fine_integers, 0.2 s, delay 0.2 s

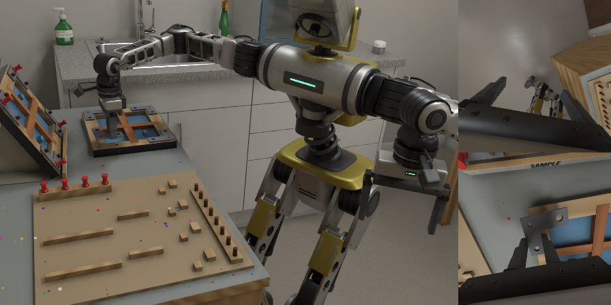R 332 -508 76, 0 1 -100, -39 -92 -1, 29. L 329 369 204, 0 0 -100, 42 -91 0, 110. Base. Camera 1069 597 671, -68 -58 -45, -67 74 6
33170,-50821,7641,-30703,6240,31,2877,32948,36936,20399,-30664,-6810,14,11000,0,0,0

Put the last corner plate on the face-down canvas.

32862,-52419,5957,-30611,7047,41,22,32955,36944,20390,-30661,-6810,17,11000,-8,-4,2
